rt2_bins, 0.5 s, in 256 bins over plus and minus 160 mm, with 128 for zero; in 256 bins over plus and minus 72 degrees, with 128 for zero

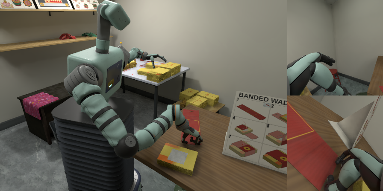R 535 -65 -1, 1 0 -100, 100 5 1, 22, tips 13 15 91, 14 62 91, 5 38 53. L 260 479 245, 67 -41 -62, -72 -56 -41, 81, tips 13 10 103, 18 -89 104, 3 -89 105. Base. Camera 493 -823 602, -24 87 -42, 96 27 1

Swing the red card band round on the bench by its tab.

0 128 128 128 128 128 128 170 127 118 130 127 138 131 128 128 128 128 128 128 128 128 128 0 128 128 128 128 128 128 128 128 128 128 128 128
